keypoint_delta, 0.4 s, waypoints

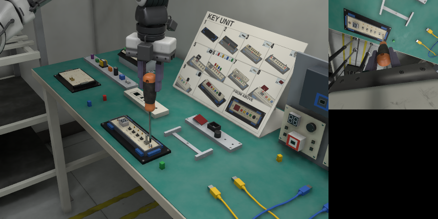R -26 393 820, -1 100 -3, 94 0 -35, 31. Base. Camera 602, 1 49 87, 100 -2 0

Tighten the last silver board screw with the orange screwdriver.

R501510501508499496491499502
